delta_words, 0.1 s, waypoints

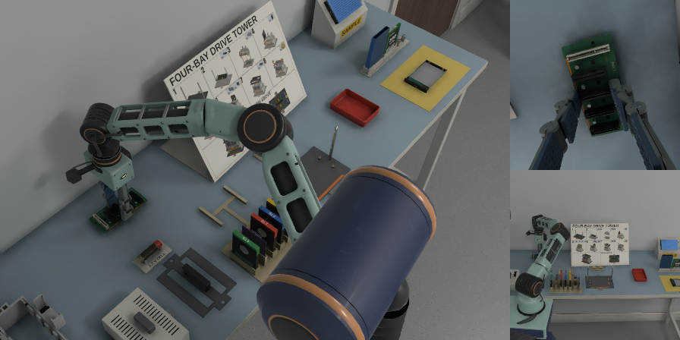R -277 1178 870, 0 100 1, -75 0 66, 41. Base. Camera 1212, 3 76 64, 100 -4 0

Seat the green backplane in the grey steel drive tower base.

R up 37 cw 1 close 10 B500500500
